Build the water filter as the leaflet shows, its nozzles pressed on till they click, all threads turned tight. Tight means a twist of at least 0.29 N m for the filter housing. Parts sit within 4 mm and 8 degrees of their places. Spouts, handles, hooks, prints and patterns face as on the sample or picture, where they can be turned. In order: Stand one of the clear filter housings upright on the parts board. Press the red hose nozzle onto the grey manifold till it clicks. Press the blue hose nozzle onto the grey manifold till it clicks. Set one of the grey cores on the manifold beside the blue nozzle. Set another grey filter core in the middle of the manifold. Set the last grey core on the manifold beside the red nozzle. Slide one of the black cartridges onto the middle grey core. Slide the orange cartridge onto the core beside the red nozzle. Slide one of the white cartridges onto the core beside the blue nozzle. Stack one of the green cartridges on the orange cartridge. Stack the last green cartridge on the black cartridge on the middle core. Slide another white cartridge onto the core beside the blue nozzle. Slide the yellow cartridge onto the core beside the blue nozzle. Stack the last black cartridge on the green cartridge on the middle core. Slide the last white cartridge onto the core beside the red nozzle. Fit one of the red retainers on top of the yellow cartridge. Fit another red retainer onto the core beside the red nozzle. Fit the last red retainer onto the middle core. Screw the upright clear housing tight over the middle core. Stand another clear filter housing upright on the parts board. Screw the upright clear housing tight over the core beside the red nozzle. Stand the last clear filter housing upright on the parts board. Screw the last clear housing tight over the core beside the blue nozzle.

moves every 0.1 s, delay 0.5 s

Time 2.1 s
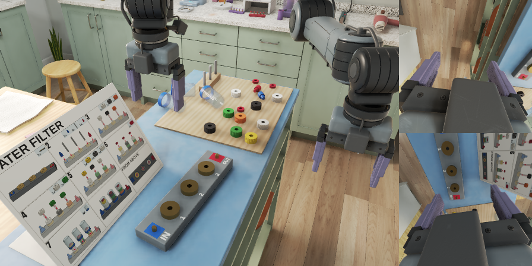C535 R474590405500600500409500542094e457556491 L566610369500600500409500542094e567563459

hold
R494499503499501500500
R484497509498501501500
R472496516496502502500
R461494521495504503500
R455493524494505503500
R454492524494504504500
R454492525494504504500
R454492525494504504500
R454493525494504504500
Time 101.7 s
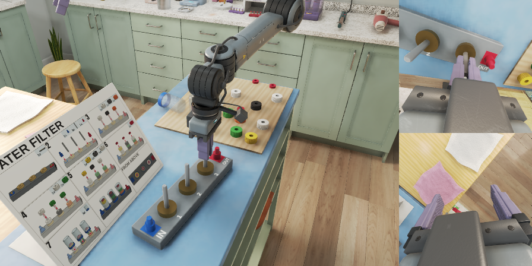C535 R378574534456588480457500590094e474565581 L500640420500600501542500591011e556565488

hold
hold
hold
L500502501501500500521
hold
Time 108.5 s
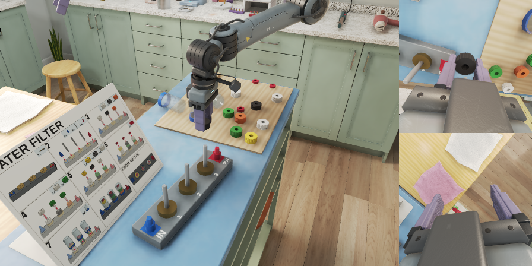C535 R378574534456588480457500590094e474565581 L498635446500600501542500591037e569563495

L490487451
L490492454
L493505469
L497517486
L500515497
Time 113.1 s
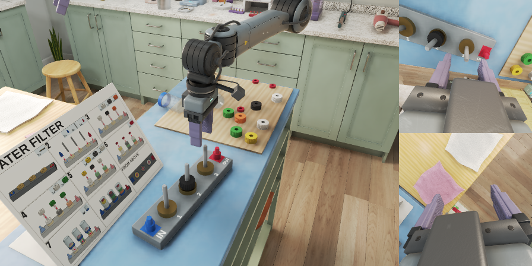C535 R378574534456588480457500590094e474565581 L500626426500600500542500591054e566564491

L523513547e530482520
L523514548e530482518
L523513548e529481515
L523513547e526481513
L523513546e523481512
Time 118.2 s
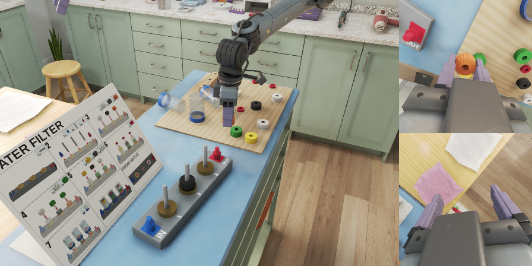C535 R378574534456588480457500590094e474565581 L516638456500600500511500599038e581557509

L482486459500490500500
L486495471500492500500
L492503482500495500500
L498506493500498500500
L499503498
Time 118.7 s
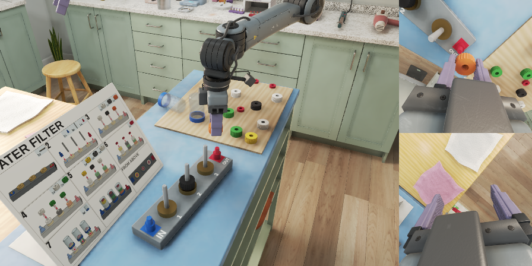C535 R378574534456588480457500590094e474565581 L505629432500600499491501600038e567564492

hold
hold
hold
L500503500
L500506500501500500500
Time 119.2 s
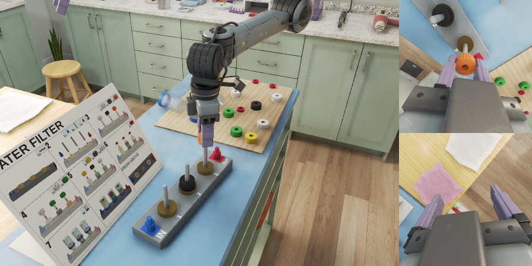C535 R378574534456588480457500590094e474565581 L500628421500600500481500598038e560565486

L500507500
L500509500
L500518499
L500526499
L500531501
L501531501e484499505
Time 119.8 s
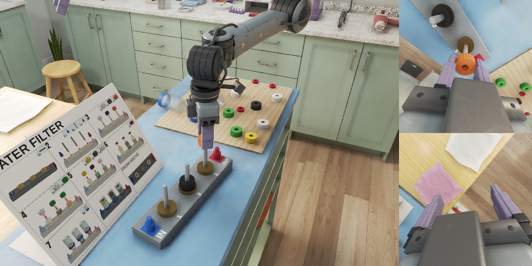C535 R378574534456588480457500590094e474565581 L500629421500600500481500598038e559565487

L500525500
L499517500
hold
L500502500
hold
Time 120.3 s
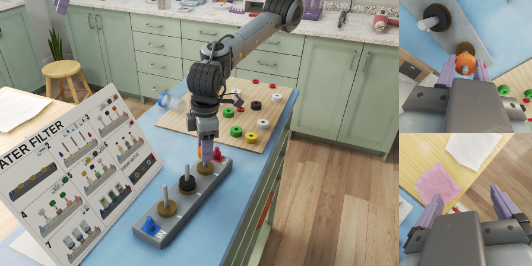C535 R378574534456588480457500590094e474565581 L500642421500600501481500598038e552565489

hold
L500501500500500501517
hold
R500500500
hold
hold
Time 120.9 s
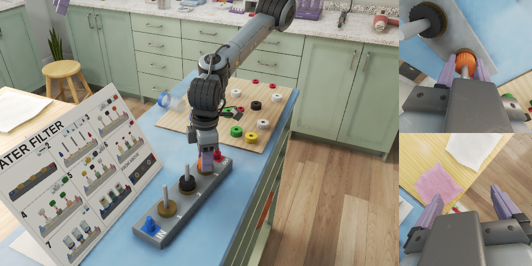C535 R378574534456588480457500590094e474565581 L500648421500600500481500598038e550564489

hold
hold
hold
hold
hold
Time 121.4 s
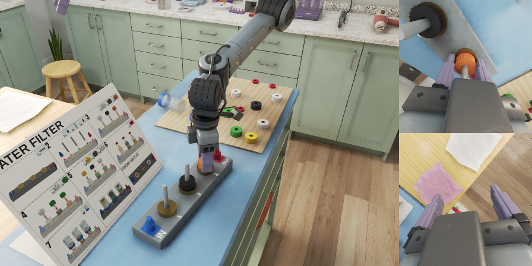C535 R378574534456588480457500590094e474565581 L500648421500600500481500598054e550564489

Le505501497
Le512501494
L501500499e515501492
Le515501491
Le514501490
Le512500489
Le511500488
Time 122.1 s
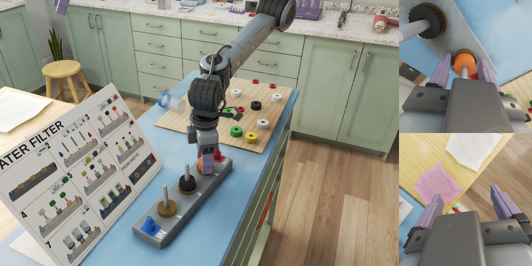C535 R378574534456588480457500590094e474565581 L500648421500600500481500598055e552565488

Le510500487
Le509499485
Le508498483
Le507498481
Le507497480
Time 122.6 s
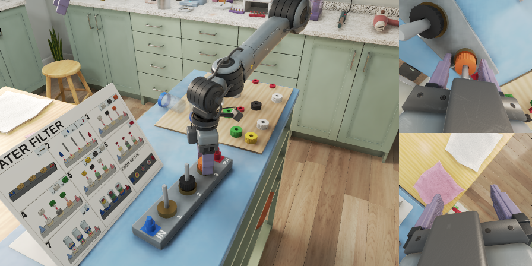C535 R378574534456588480457500590094e474565581 L500648420500600500481500598055e560565482

Le506496478
L500495501e504497484
L501485501
L506477509
L516474521
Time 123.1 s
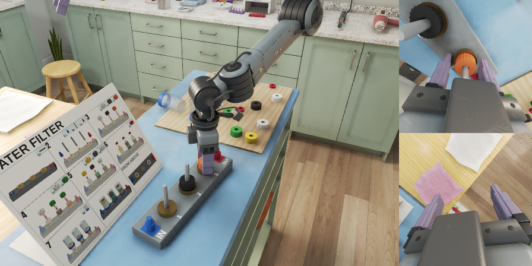C535 R378574534456588480457500590094e474565581 L500648420500600500481500598055e565564472

L525480530
L530493535
L532502538
L533505539500500499500
L532505540
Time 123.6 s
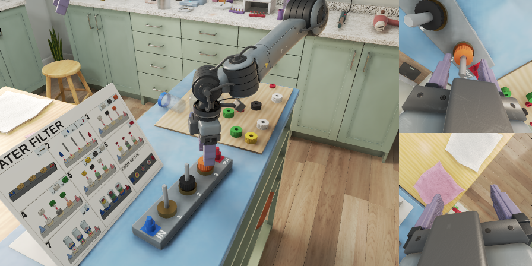C535 R378574534456588480457500590094e474565581 L503639425499600500481500598055e568564476

L531505539
L531505539
L532505539
L532505539
L532504538e539470481
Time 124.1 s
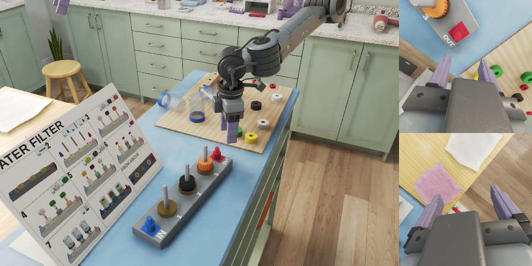C535 R378574534456588480457500590094e474565581 L520639445500600500481500598055e589558490

L532504538e533471477
L532505538e526474480
L526507533e516482487
L516511521500499500500e506493494
L507511509
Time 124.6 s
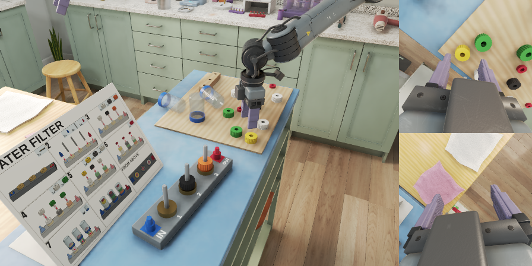C535 R378574534456588480457500590094e474565581 L537641467500600500481500598055e613543485

L503506503
L500502501
hold
hold
hold
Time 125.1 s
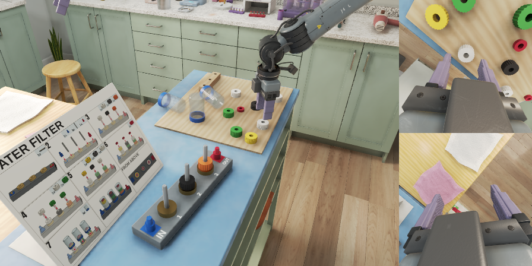C535 R378574534456588480457500590094e474565581 L549646481500600500480500598055e621536479

L500507499
L500514499
L500519499
L500521499501501500500
L500517500
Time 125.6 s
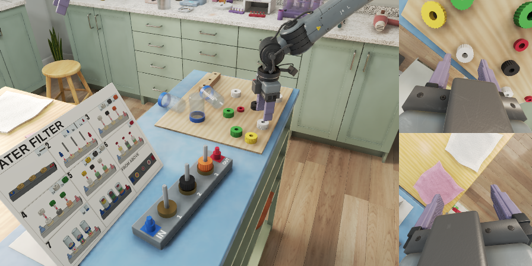C535 R378574534456588480457500590094e474565581 L549646481500600500480500598055e621536479

L500512500
L501506500
hold
hold
L500500500500500500477
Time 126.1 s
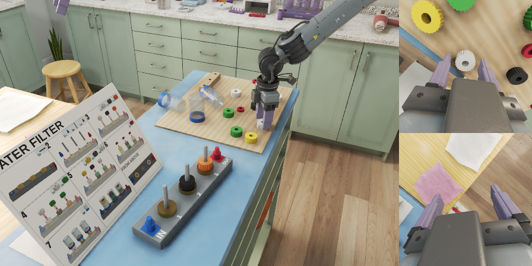C535 R378574534456588480457500590094e474565582 L549655481500600501481499598055e617540480

hold
hold
hold
hold
hold
hold
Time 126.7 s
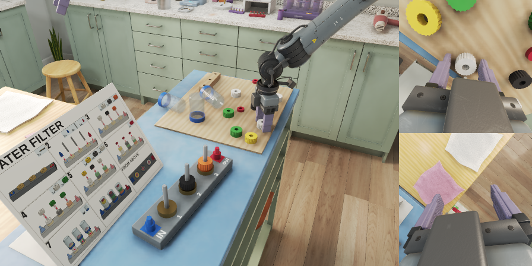C535 R378574534456588480457500590094e474565581 L549657481500600501481499598055e616541480

L500500500500500500490
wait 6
L500488500500498500500
L498475498500497500500
L494464492500495500500
L488459484500494500500
L481463474500493500500
L474472466500493500500
L470482461500493500500
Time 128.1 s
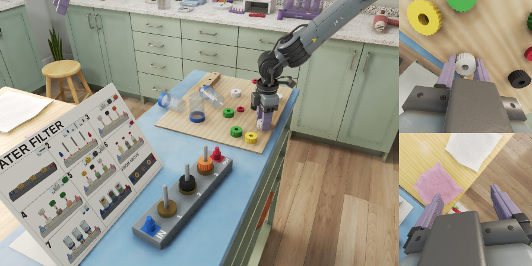C535 R378574534456588480457500590094e474565581 L549653481500600501479499598038e618539480

L469489458500493499500
L469493458500493499500
L468494458499493500500
L468493458499494500500
L468492458500494499500
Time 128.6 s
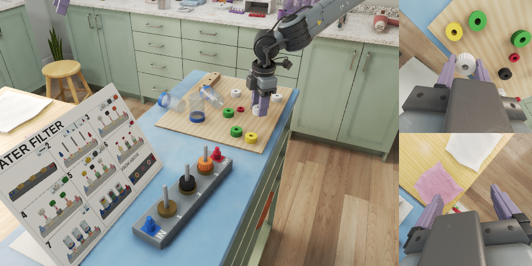C535 R378574534456588480457500590094e474565581 L539635468499600501468499595038e613543492

L467492458500493499500
L468492458500493500500
L470493457500493500500
L468493458499493500500
L468492457499493500500
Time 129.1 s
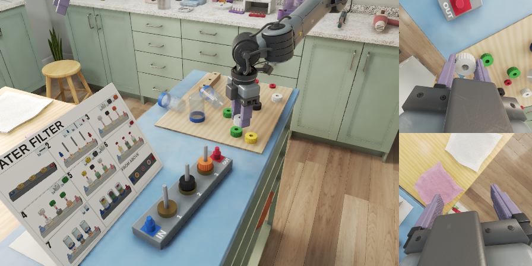C535 R378574534456588480457500590094e474565582 L522631444500600500455500590038e578561501

L469492457500493500500
L469493458500493500500
L469492458499493500500
L468492458499493500500
L468493458500494500500
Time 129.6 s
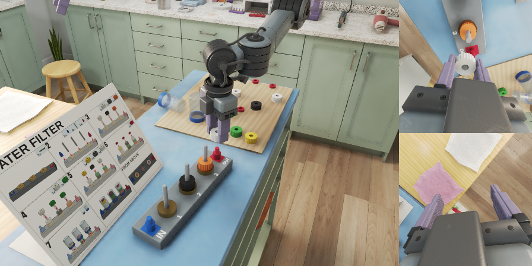C535 R378574534456588480457500591094e474565582 L504627421500600500444500583038e555565484

L468496458500494500500
L471501461499493500500
L481511475499495501500
L492519489500497501500
L499516499
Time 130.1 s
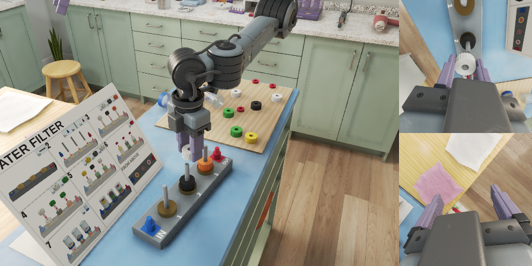C535 R378574534456588480457500590094e474565582 L487623398501600501433500575038e541560460

L500506500
hold
L500501501
hold
hold
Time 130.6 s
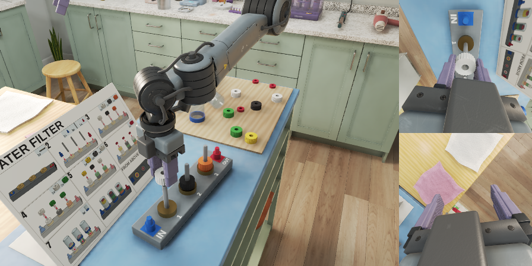C535 R378574534456588480457500590094e474565582 L477628384501600501427500568038e535553446

hold
L500501500499500500500
L500502499
L500505499
L500508500
L500517501
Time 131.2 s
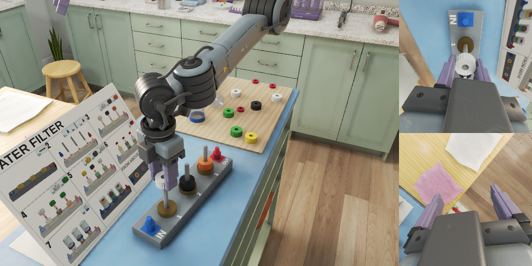C535 R378574534456588480457500590094e474565581 L477629384500600501427500568038e535553446

L500526501
L500531500
L500531500
L501525500
L501516500
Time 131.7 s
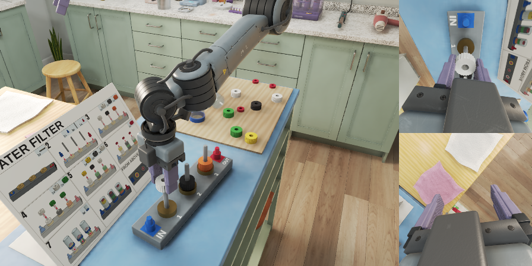C535 R378574534456588480457500590094e474565581 L476632384500600500427500568038e536553445

L501508500
hold
hold
L500501501500500500517
hold
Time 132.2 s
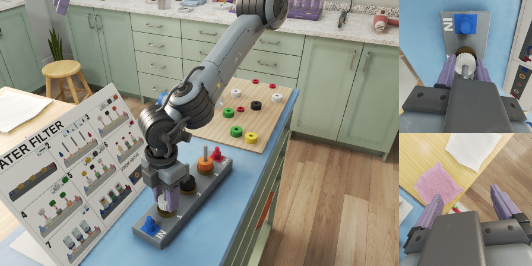C535 R378574534456588480457500590094e474565582 L477648384500600500427500568038e531548440

hold
hold
hold
hold
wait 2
L500488500500497500500
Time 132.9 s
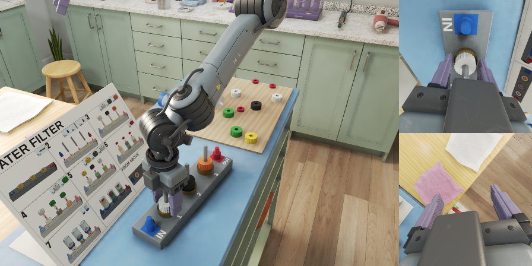C535 R378574534456588480457500590094e474565581 L477648385500600500427500568055e531548440

L500474502500494500500
L505464511500491500500e522518522
L512460522500488500500e523522533
L520470533500487500500e523525545
L525483542501487500500
L528494548501487499500
L528500549500487499500
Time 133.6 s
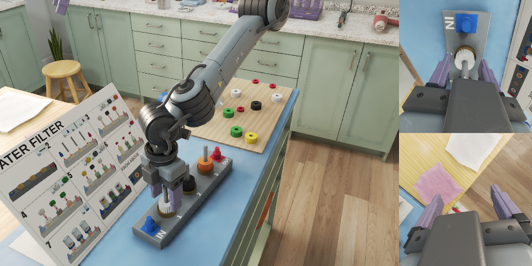C535 R378574534456588480457500590094e474565581 L477641385500600500423500564055e537553445

L528503549500488500500
L528503549501488500500
L527503548501487500500
L527503548500487500500
L528503548500488499500
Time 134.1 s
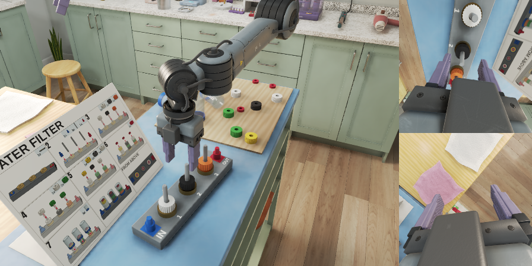C535 R378574534456588480457500590094e474565581 L488629406500600500410500544055e550564472

L527503547500488499500
L526503547500488500500
L527503548501488500500
L527503548501487500500
L526506546500487500500
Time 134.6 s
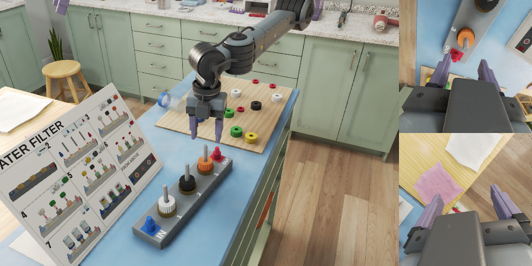C535 R378574534456588480457500590094e474565581 L504630432500600500402500521055e570563495

L523517541500488500500
L519529533500489501500e529487483
L511532520500491501500e512495486
L505527508500494500500
L500516502500497500500
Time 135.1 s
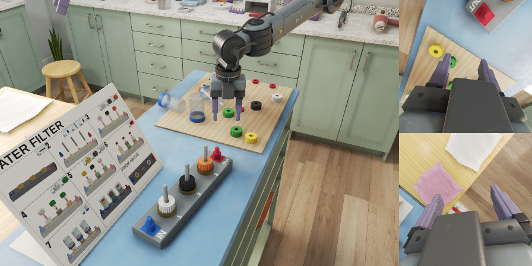C535 R378574534456588480457500590094e474565581 L518632458500600500400500497055e596553503

L499506500
hold
L500500499
hold
hold
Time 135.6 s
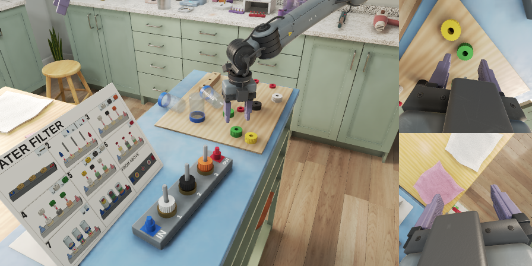C535 R378574534456588480457500590094e474565581 L525646471500600500402500480055e602551497

L500500500
hold
L500501500
L500506500
L500512500
L501518500501500500500
L501521500
L500517500
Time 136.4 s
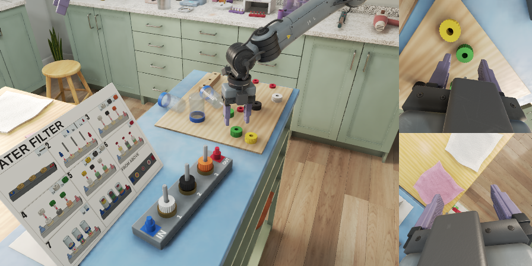C535 R378574534456588480457500590094e474565581 L525646471500600500402500480055e602551497

L500511500
L501506500
hold
hold
L500499500500500500477
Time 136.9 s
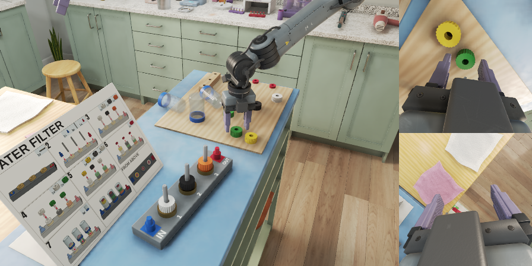C535 R378574534456588480457500590094e474565581 L526655470500600500402500480055e598553496

L500500500
hold
hold
hold
hold
hold
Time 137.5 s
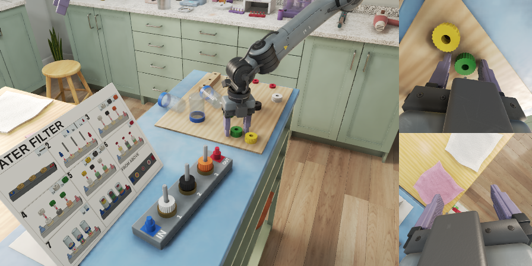C535 R378574534456588480457500590094e474565581 L526657470500600500402500480055e598553496

hold
hold
L500500500500500500490
hold
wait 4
L499489497
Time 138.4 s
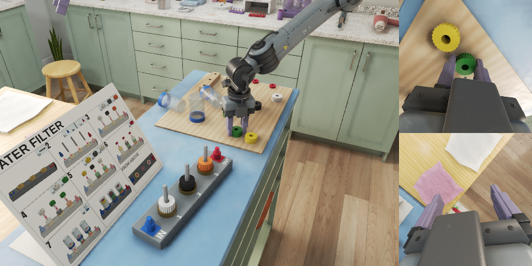C535 R378574534456588480457500590094e474565581 L526657470500600500402500480038e597553496

L496478493
L490474480
L483475468
L478476460
L478477459
L478478458
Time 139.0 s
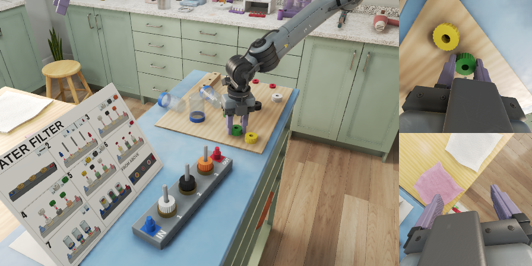C535 R378574534456588480457500590094e474565581 L525652469500600500402500480037e598553497

L479479458
L479479458
L478478458
L478478458
L480481460
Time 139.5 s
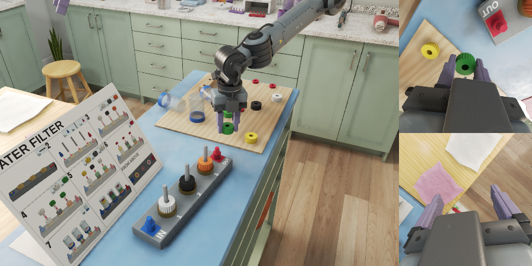C535 R378574534456588480457500590094e474565581 L514639448500600501402500480037e583559500

L485491470
L491501481
L496504492
L499502498
hold
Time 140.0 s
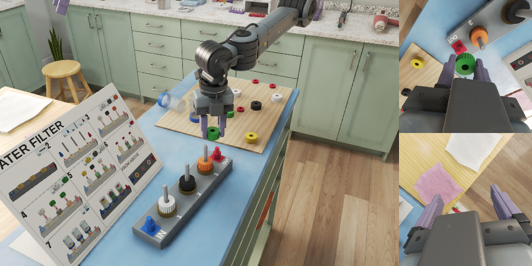C535 R378574534456588480457500590094e474565581 L503628426500600501402500480037e562564491

L500501500
hold
hold
hold
L499501501
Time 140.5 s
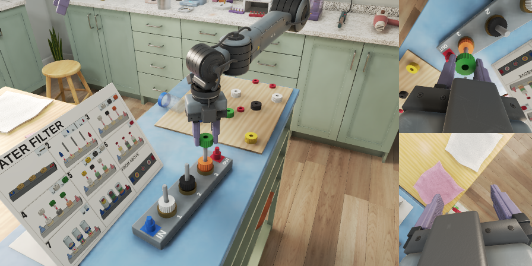C535 R378574534456588480457500590094e474565581 L500628421500600500402500480037e559565487

L499502501
L500505500
L500509500
L500515500
L500520500
L500522500
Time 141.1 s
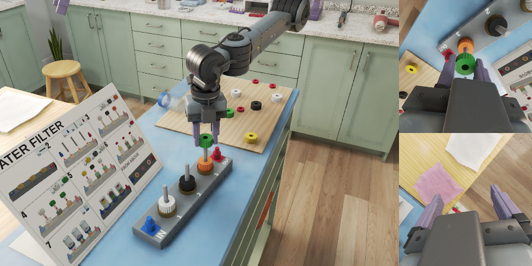C535 R378574534456588480457500590094e474565581 L500629421500600500402500480037e559565487

L500522500
L500517500
L500511500e502500494
L500505500e502500496
Le501500499
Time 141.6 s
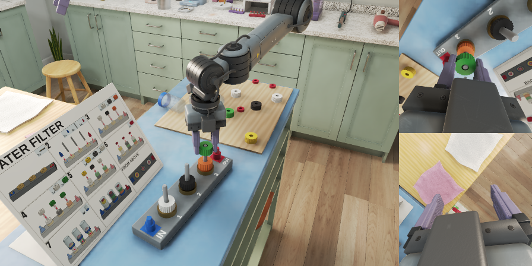C535 R378574534456588480457500590094e474565581 L500638421500600501402500480037e561565484

hold
hold
L501501501500500500518
hold
hold
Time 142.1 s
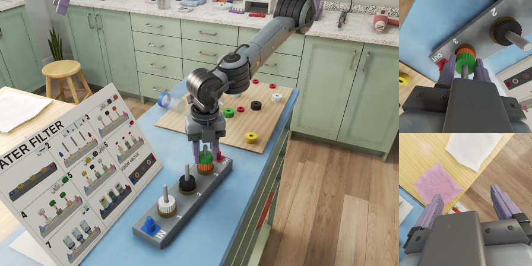C535 R378574534456588480457500590094e474565581 L500643421500600500402500480037e561565481

hold
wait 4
L500489501500501500500
L501478505500502500500
L505475519500504500500
L509478534500505500500
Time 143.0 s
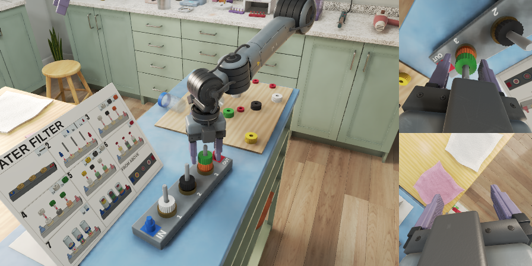C535 R378574534456588480457500590094e474565581 L500643421500600500402500480055e562565481

L512490545500505500500
L513502549500505500500
L514508550501505500500
L514508550501505500500
L513508550500505500500
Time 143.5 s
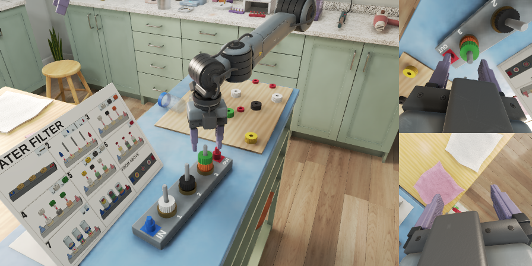C535 R378574534456588480457500590094e474565581 L502633429500600500401500485055e566564490

L513508550500505500500
L513508550500505501500e536487480
L512508550500506501500
L514508549500506500500
L513508550501505500500
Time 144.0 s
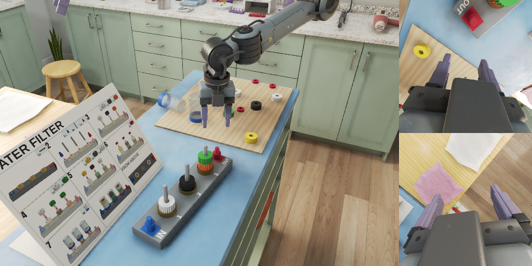C535 R378574534456588480457500590094e474565581 L509636456500600500400500495055e586559497

L512508550501505500500
L512508548500505500500
L510511535500504500500
L507513521
L503509510501501500500
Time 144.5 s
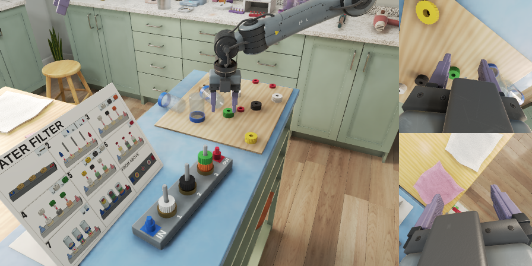C535 R378574534456588480457500590094e474565581 L517640483500600500400500505055e601553481

L500504504
hold
L500501500
hold
hold
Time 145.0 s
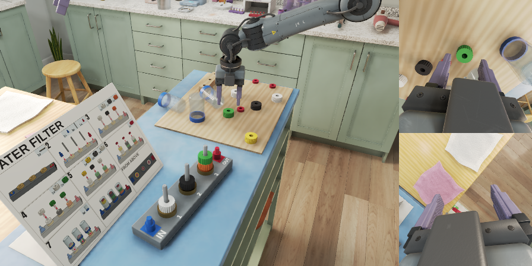C535 R378574534456588480457500590094e474565582 L521646499500600500401500511055e599553473

hold
L500511500500501500500
L501522500
L500524500
L500520500e491504501
L500512500e494503498
